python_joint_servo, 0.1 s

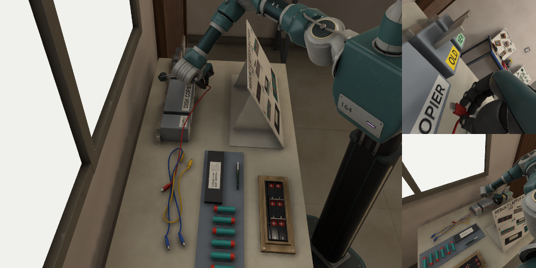R joints 63 95 -105 98 -117 97 -42, 155 -596 83, -39 2 -92, -61 -75 24, 7, tips 14 36 124, 24 60 126, 5 56 124, -10 43 56, -22 42 51. Torso joints 740. Base. Camera 825 388 1012, -39 -58 -71, -83 55 1
arm.servo_j([1.092, 1.660, -1.837, 1.715, -2.045, 1.697, -0.741])
arm.gripper.move(0.007)
arm.move_thumb(0.014, 0.036, 0.124)
arm.move_index(0.024, 0.060, 0.126)
arm.move_middle(0.005, 0.056, 0.124)
arm.move_ring(-0.010, 0.043, 0.056)
arm.move_little(-0.022, 0.042, 0.051)
torso.move(0.740)
base.move(0.000, 0.000, 0.000)

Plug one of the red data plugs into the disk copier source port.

arm.servo_j([1.065, 1.603, -1.861, 1.617, -1.951, 1.676, -0.626])
arm.gripper.move(0.000)
arm.move_thumb(0.018, 0.055, 0.116)
arm.move_index(0.022, 0.047, 0.122)
arm.move_middle(0.005, 0.048, 0.120)
arm.move_little(-0.021, 0.041, 0.052)
